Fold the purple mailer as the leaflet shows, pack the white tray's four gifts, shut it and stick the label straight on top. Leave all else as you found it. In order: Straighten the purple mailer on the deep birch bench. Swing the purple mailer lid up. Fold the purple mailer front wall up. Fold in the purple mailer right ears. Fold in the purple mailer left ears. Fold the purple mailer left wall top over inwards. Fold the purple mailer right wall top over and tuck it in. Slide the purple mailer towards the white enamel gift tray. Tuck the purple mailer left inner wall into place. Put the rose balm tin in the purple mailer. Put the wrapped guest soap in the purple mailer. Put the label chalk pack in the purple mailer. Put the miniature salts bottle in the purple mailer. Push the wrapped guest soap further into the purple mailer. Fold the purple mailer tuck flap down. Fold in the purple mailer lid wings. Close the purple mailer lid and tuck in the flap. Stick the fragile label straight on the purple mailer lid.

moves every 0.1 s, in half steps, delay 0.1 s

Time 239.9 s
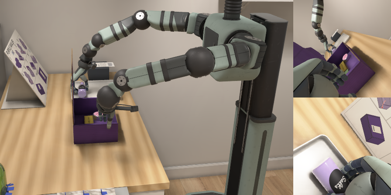C522 R430669686527596506406527480034t513515604i518562605m503562605r489562602e503582692 L475644548496598520520521404026t512480604i517441605m504442605r490441602e546575515

R508424487
R520414459
R537428427e510442503
R545442404500502500500e506452491
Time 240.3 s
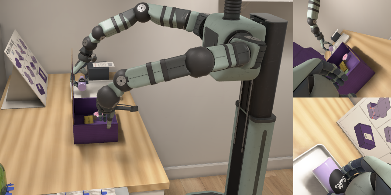C522 R433656680526596506406527480034t513515604i518562605m503562605r489562602e506568695 L475643548496598520520521404026t512480604i517441605m504442605r490441602e546575515

R550454394
R551460388
R551460388500502500500
R550468387
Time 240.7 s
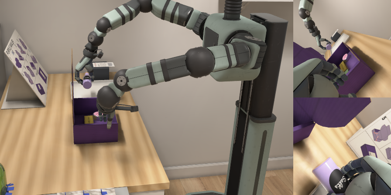C522 R444646654526596505405527481034t513515604i518562605m503562605r489562602e507559690 L475644548496598520520521404026t512480604i517441605m504442605r490441602e546576515

R547478383
R546490382
R545496380
R544498381e492512413
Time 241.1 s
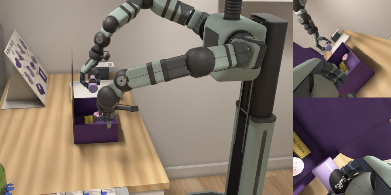C522 R452643632526596505405527482034t513515604i518562605m503562605r489562602e506556676 L475644548496598520520521404026t512480604i517441605m504442605r490441602e546576515

R544498381502502499500
R544498381
R545500383
R540510391
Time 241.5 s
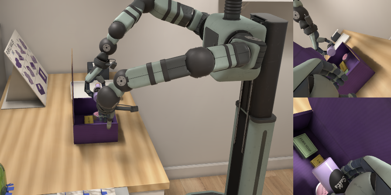C522 R461643607527596506405528483034t513515604i518562605m503562605r489562602e507558656 L475644548496598520520521404026t512480604i517441605m504442605r490441602e546575515

R536524401
R526550436
R513572469498500501500
R504582492
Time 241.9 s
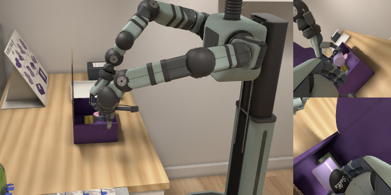C522 R467653588527596506405528483034t513515604i518562605m503562605r489562602e510567641 L475644548495598520520521404026t512480604i517441605m504442605r490441602e546575515

R502578503
R502562503
R504546502
R502524503t498513498r501499500
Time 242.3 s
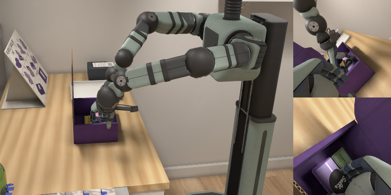C522 R467666588526596505405527483033t513515605i517561605m503560605r489561602e509576639 L475644548496598520520521404026t512480604i517441605m504442605r490441602e546575515

Rt501514498r500499500
R505520504
hold
R508520504t500511498i500496499m501500500r500499500
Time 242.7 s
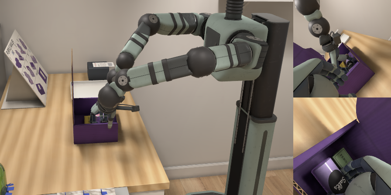C522 R466666587524597505404524483033t514513605i517560605m503558604r489560602e510576638 L476643548495598520520521404026t512480604i517441605m504442605r490441602e545576515

Rt499504499i500499500m500501500r501500500
Rt499500500i500501500m500502500r500501500
Ri500502500m500503501r500502500
Rt499501500i500502500r500502500
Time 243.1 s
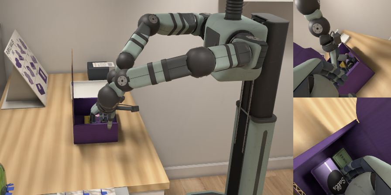C522 R466666587523597505404524483036t514510605i517560605m503557602r490560602e510576638 L476643548495598520520521404026t512480604i517441605m504442605r490441602e545576515

R509518506t499501500i500502500m500505502r500502500
Rt499500500i500504500m500508502r500505500
Rt499497499i500508500m500514502r500509500
Ri500510500m501518503r500511500
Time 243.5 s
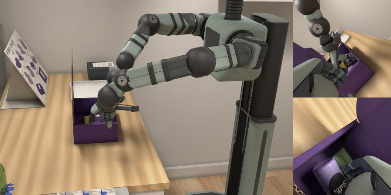C522 R467666587523597505404524483040t513509605i517563605m503558602r490563602e509576638 L476643548495598520520521404026t512480604i517441605m504442605r490441602e545576515

Ri500510500m501519503r500513500
Rt499500500i500510500m502519503r500512500
Ri500509500m502519502r500511500
Rm502519502r499509500
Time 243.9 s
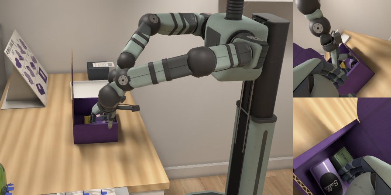C522 R467666587523597505404524483049t513507604i518571605m503566604r490570602e510576638 L476643548495598520520521404026t512480604i517441605m504442605r490441602e545576515

Rt500501500m502517502r499508500
R502516506m502517502r499507500
R500490507i500502500m502517502r499506500
R499458508499498496500i500499500r499504500
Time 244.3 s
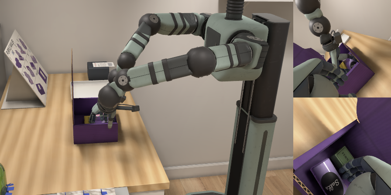C522 R467666588523597505404524483053t513508604i517575605m504572605r490575602e509575638 L476643548495598520520521404026t512480604i517441605m504442605r490441602e545576515

R496416512497500507500i500496500m500505500r500497500e493442532
R500386517496500515500i500495500m499491499r500494500 L504494509
R501376519495500521500m498487499r500494500 L490498541
R498378518496500525500 L470510575500502500500
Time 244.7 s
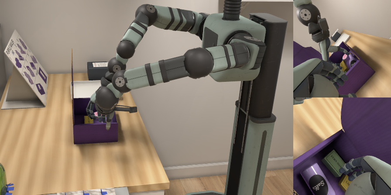C522 R466648589517598503403517483055t513508604i517572605m504579606r489574602e509560646 L474644549496598520521521404026t512480604i517441605m504442605r490441602e544576516

R489382515494500526500 L457520589500504500500
R483386514495500528500m500498500 L458526583
R484384512495500531500 L471538560500502500500
R485382510496500532500e527446525 L487552536
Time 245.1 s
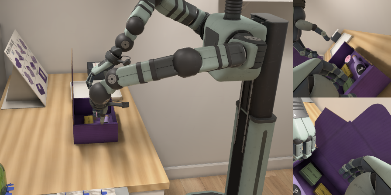C522 R463623592497600499402496482050t513508604i517571605m503571605r489572602e515544653 L466648566496598520518521404026t512480604i517441605m504442605r490441602e535581527

R481384508495500531500 L499558516
R472388505496500525500 L502556506
R456394499497500517500 L503536500
R445408495499500508500
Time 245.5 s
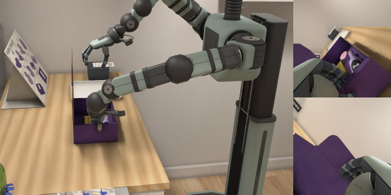C522 R455596593475597496405475483050t513508604i517571605m503571605r489572602e520535656 L465661569497598521518521404026t512480604i517441605m504442605r490441602e533588531

R463442497 L501500502
R488480501
hold
hold
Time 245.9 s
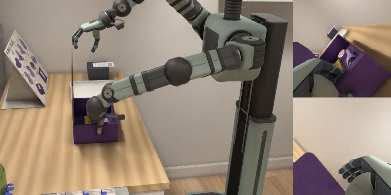C522 R450589592474597496405474483050t513508604i517571605m503571605r489572602e521534655 L465661569496598521518521404026t512480604i517441605m504442605r490441602e533588531

hold
hold
hold
R501502504
hold
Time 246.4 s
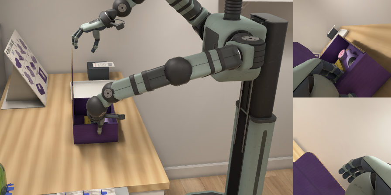C522 R450589592474597496405474483050t513508604i517571605m503571605r489572602e521534655 L465661569496598521518521404026t512480604i517441605m504442605r490441602e533588531

hold
hold
R476510490496500512500t500504500i500496500m500497500r500497500 Lt500497500i500502500m500503500r500503500
R452524477495500523500t500506500i500494500m500495500r500495500 Lt500495500i500504500m500505500r500505500
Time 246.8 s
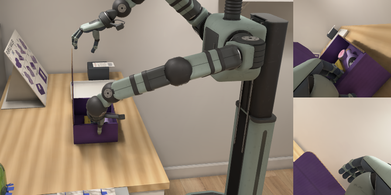C522 R448590592471596495406471483049t513509604i517570605m503570605r489571602e521535654 L465661569496598521518521404025t512480604i517442605m504442605r490442602e533588531

R452536477496500522500m500495500r500495500 Lr500505500
R468542486497500517500t500505500i500495500m500495500r500495500 Lt500496500i500504500m500505500r500505500
R487544495498500511500t500504500i500495500m500495500r500495500 Lt500496500i500504500m500505500r500505500
R498540501t500504500m500495500r500495500 Lt500496500i500504500m500505500r500505500
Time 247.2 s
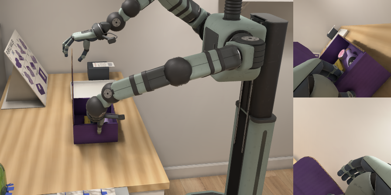C522 R439598588459591493410459484036t513515604i517563605m503564605r489565602e517542649 L465661569496598521518521404015t512475604i517447605m504448605r490448602e533588531

R503524505500500503500t500503500i500496500m500495500r500495500 Lt500502500i500504500m500505500r500505500
Rt500504500i500496500m500495500r500495500 Lt500502500i500504500m500505500r500506500
Ri500496500m500495500r500495500 Li500504500m500505500r500506500
Rt500504500i500496500m500495500r500495500 Li500504500m500505500r500505500
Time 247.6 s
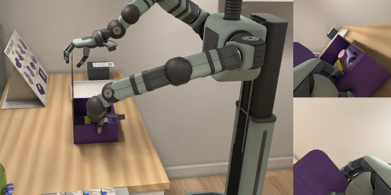C522 R439602588458591493411458484025t513519604i517557605m503557605r489558602e516543649 L465661569496598521518521404011t512477605i517452605m504455605r489455603e533588531

Rt500504500i500496500m500495500r500495500 Li500505500r500501499
Rt500504500i500496500m500495500r500495500 Li500505500m500501500r500500499
Rt500504500i500496500m500495500r500495500 Lt501497499m500501499r500502499
Rt500504500i500496500m500495500r500495500 Lt501489497i500503498m500503498r500502499
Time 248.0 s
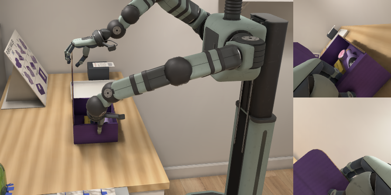C522 R439602588458591493411458484015t513524604i517553605m503551605r489552602e516543649 L465661569496598521518521404008t512477604i517456606m504456606r489456602e533588531

Rt500504500i500496500m500495500r500495500 Lt502482495i500506496m500506497
Rt500504500i500496500m500494500r500495500 Lt502477492i499509494m500507496r501504498
Rt500504500i500495500m500494500r500495500 Lt502479493i499509496
R502498503500500503500t499504500i500495500m500495500r500495500 Lm501508496
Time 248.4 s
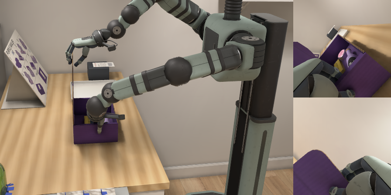C522 R439602588458591493411458484005t513528604i517547605m503544606r489546602e516543649 L465661569496598520518521404005t512474604i516456604m503457605r489456602e533588531

R505500504496500515500t499504500i500495500r500496500
R508502504494500529500i500495500e493510500
R508504504493500535500t501507497i500497498m500497498r501498499
R508508504494500533500t502516494i500492496m500495497r501496499
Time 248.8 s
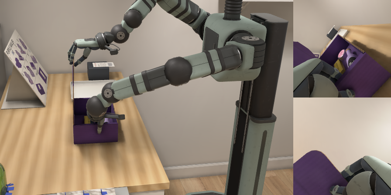C522 R440601588444582490419443486003t512529605i518545606m503543606r489544603e516544649 L465661569496598520518521404005t512474604i517457604m505457605r489456602e533588531

R510522503497500527500t503522491i499488494m501494497
R512536504497500517500i499490496m501494497r501496498
R515556504t502519492m501493496r501494497
R513570505t502515494i499489495m500491495
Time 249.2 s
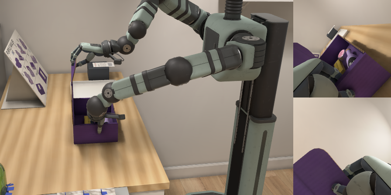C522 R442606588432572488429431487000t513538601i518547606m503546607r489547604e515548646 L465661569496598520518521404005t512474604i517457604m505457605r489456602e532589531

R511584505500500503500m500491495r501494497
R505588504498500511500
R500582503498500521500
R494570502496500525500
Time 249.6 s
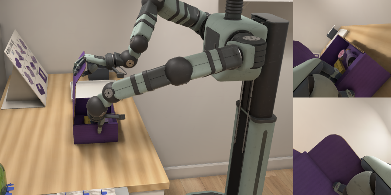C522 R443614588424564486438423489000t513538602i517547606m502547607r489548604e512557642 L465661569496598520518521404005t512474604i517457604m505457605r489456602e532589532

R498500501500500497500 L498502501
R494504502500500500500t502510495i500485494r501493497
R491510501497500510500i500487495
Rr501495498
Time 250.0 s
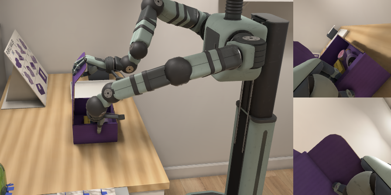C522 R442614588419557485444418489000t513536602i518546605m502546606r489547603e512559640 L465661569496598520518521404004t512474604i517457604m505457605r489456602e532589532

Rr501495498
Rt502512495i499490496m502492496r501496498
Rt501505498i500495498m501496498r500498499
R500512500t500499500i501500500m499500500r499500500
Ri500501500m499500500
Rt500499500m500501500r500501500
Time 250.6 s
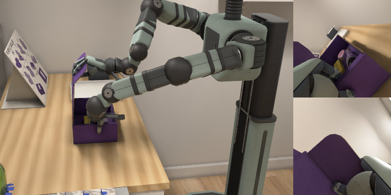C522 R442614588420558485443418489000t513535602i518547606m502547607r488548603e512560640 L465661569496598520518521404004t512474604i517457604m505457605r489456602e532589532

Rt500499500i499500500
Rt500498500i500501499m500501499r500502499
Rt500493501i500506499m500506499r500507500 Lt504480492r501503499
Rt500491502i500508499m500510499r501508499
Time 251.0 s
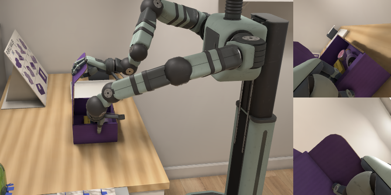C522 R442614588420558485443418489003t513534602i518549605m502549606r488550603e512560640 L465661569496598520518521404004t512474604i517457604m505457605r489456602e532589532

Ri500507500m502508499
Ri500505500m501502499r502504499
Rt500498501
Ri500501500m500498500
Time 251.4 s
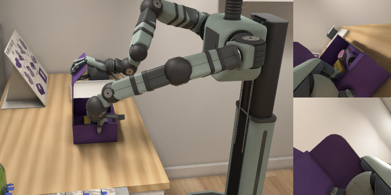C522 R442615588420558485443419489019t513525604i518558605m503556605r490558602e512560640 L465661569496598520518521404004t512474604i517457604m505457605r490456602e532589532

R505496504501500494500t500499500
R513484505502500489500i500499500r500499500 Lt504480493m499509495
R516470506503500483500i500498500
R516464506503500480500i500497500r499498500
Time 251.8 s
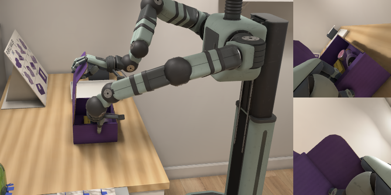C522 R444612589425564486437423488019t513524604i518557605m503555605r491557602e513555643 L465661569497598521518521404004t512474604i517457604m503457605r490456602e532589532

R515460507503500480500i500498501r499498500 Lm501508496
R513460505504500478500
R510470503503500483500i500499500
hold
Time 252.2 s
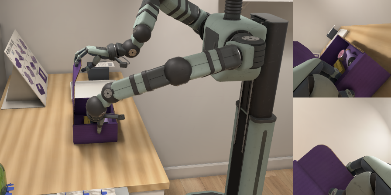C522 R446605589434574488427433487018t513524604i518555606m503555605r490556602e516545648 L465661569496598520518521404004t512474604i517457604m503457605r490456602e532589532

hold
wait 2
Rm500499500
R504498502t500503500i500496500m500496500r500496500
Rt500504500i500495500m500495500
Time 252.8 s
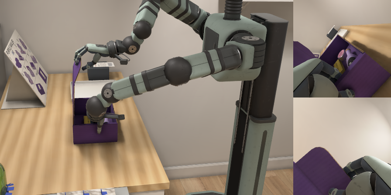C522 R446605589435575488426434487017t513525604i518554605m503554605r489555602e516545648 L465661569496598520518521404004t512474604i517457604m503457605r490456602e532589532

R504496502i500495500m500495500r500496500
Rt500504500i500495500m500494500r500495500
Rt500503500i500495500m500494500
Rt500503501i500494500m500494500r500495500
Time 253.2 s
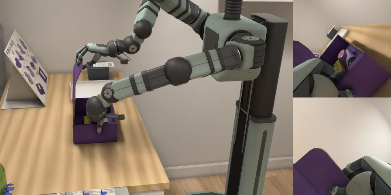C522 R447604589435575487426434487005t513530604i518548606m503547606r489549602e516545648 L465661569496598520518521404004t512474604i517457604m503457605r490456602e532589532

Rt500504500i500494499m501500499r500495500
Rt500504500i500495499r500495500
Rt500504500i500499500r500496500
Rt501510497i499494498m500495499r500498499
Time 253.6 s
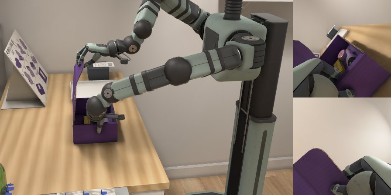C522 R447604589435575488426434487002t513531605i518545606m504547605r489545603e516545648 L465661569496598520518521404004t512474604i517457604m503457605r490456602e532589532

Rt502519492i499489495m500492498r501496498
Rt503525487i499484492m500491496r501495498 Lt503480493i500508497m502509495
Rm500493497r501495498
Rm501492497
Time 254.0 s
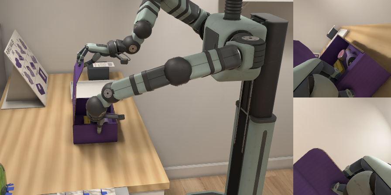C522 R447604589435575488426434486000t513534604i516544605m503544605r489545602e516545648 L464661569496598520518521404004t512473604i517456605m505457606r490455602e532589532

hold
Lm498510494r500504498
hold
hold
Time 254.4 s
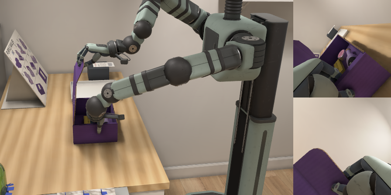C522 R447604589435575488426434486000t513534604i516543605m504544605r489545602e516545648 L465661569496598521518521404004t512474604i517456605m502457605r490456602e532589532

hold
Li500508496m502509495r500503499
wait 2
R491498501499500506500
R480500499497500510500
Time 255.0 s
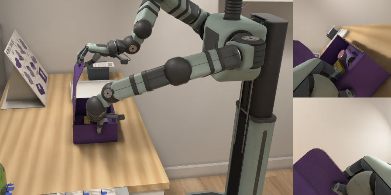C522 R446604589434574487427433486000t513533604i516543605m504544605r489545602e516545648 L465661569496598520518521404004t512474604i517457604m501457605r489456602e532589532

R474506498498502511500
R477512499499502508500t503524489i501485494m500492496
R486522500498500501500
R494528502500500493500
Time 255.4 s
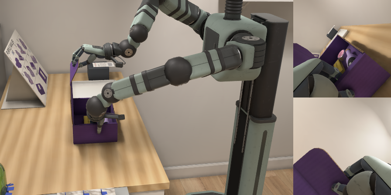C522 R441605588430570487431429488000t513535604i515544606m505545606r489545603e515548646 L465661569496598520518521404004t512474604i517456604m501457605r489456602e532589532

R498526501t503522489i501484492m499491494
hold
hold
Lt503480493i500507497m503510494
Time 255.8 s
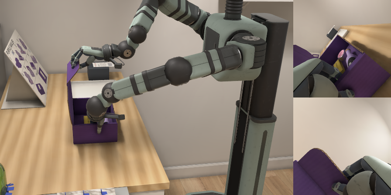C522 R441606588431571487430430488000t513535604i517544605m503545605r489545602e514549646 L465661569496598520518521404004t511474604i517457604m501457605r489456602e532589532

Rt502521490i499485493m501491496
R501516502
hold
R502518503499500508500
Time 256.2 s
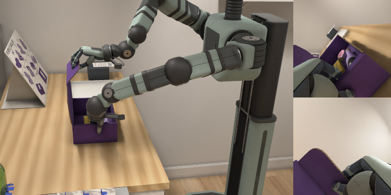C522 R441606588430571487431429488000t513535604i517544605m503545605r489545602e514549646 L465661569496598520518521404004t511474604i518457604m501457605r489456602e532589532

R502522503497500520500
R505524504496500525500
R504522502496500525500
R502524503496500525500
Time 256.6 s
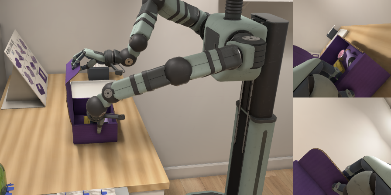C522 R441608588420558485443418489000t513535604i517544605m503545605r489545602e513555642 L465661569496598520518521404004t511474604i518456604m501457605r489456602e532589532

R501526502494500526500
R498530501494500526500 Lm503511493
R498532501494500526500
R498536501494500526500i500484493m501490495r501495497
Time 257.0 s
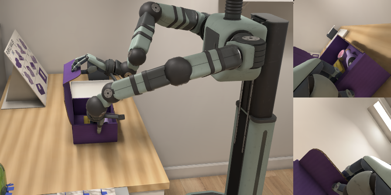C522 R441611588410540483461408493000t512534604i517544605m503545605r489545602e510568639 L464661569496598520518521404004t512474604i518456604m503457605r489456602e532589532

R498540501495500523500 Lm501510494
R501542502495500521500
R501542502495500518500r500497499
R498544501496500512500 Lm498508496
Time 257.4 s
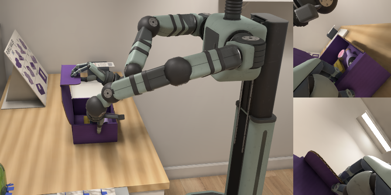C522 R440617588404522482478402496000t512534604i515545606m502546605r490544601e510581636 L464661569496598520518521404004t512474604i518456604m507457605r489456602e532589532

R497544502497500510500
R500536503t504524488m502489495r501497499
Lt503481493m499510494r501504498
hold
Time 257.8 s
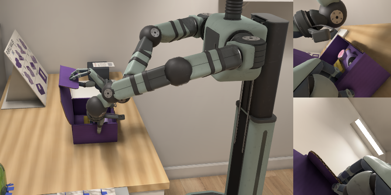C522 R439620588403514482486401497001t512535604i515548607m501549606r489547603e512587634 L465661569496598520518521404004t512473604i518456605m503456606r489455603e532589532

hold
R501524502498500494500 Lm503512493
R500528503499500498500
R500530503497500500500
